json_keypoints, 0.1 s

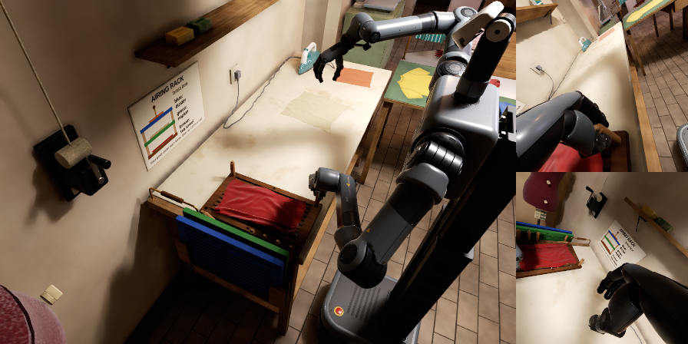R 500 -258 1261, 0 0 -100, 81 58 0, 40, tips 17 19 124, 26 75 125, 6 75 125, -15 75 121. L 371 60 939, -2 -1 -100, -50 87 0, 10, tips 17 -34 123, 25 -61 124, 6 -60 124, -14 -43 56. Base. Camera 169 935 1885, 35 -64 -69, -88 -48 0
{"right": {"points": [499.9, -257.6, 1380.6, 475.7, -274.9, 1260.6, 524.5, -240.2, 1260.7], "thumb": [16.8, 18.7, 123.7], "index": [26.1, 75.3, 124.6], "middle": [5.6, 74.9, 125.0], "ring": [-15.1, 75.5, 121.1]}, "left": {"points": [372.7, 62.2, 1059.3, 363.2, 73.4, 939.2, 378.3, 47.3, 939.4], "thumb": [16.9, -33.6, 123.0], "index": [24.7, -60.5, 124.3], "middle": [5.6, -59.9, 124.3], "ring": [-13.6, -43.1, 56.2]}, "base": [0.0, 0.0, 0.000]}

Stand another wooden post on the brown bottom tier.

{"right": {"points": [500.0, -257.7, 1380.6, 475.7, -275.1, 1260.6, 524.6, -240.3, 1260.6], "thumb": [16.9, 18.6, 123.7], "index": [26.1, 75.4, 125.0], "ring": [-15.2, 75.0, 121.1]}, "left": {"points": [372.8, 62.1, 1057.2, 365.8, 68.9, 937.2, 375.8, 51.6, 937.2], "thumb": [20.4, -58.6, 113.0], "index": [23.7, -46.7, 119.3], "middle": [5.6, -47.2, 118.5], "ring": [-13.5, -43.2, 56.2]}}
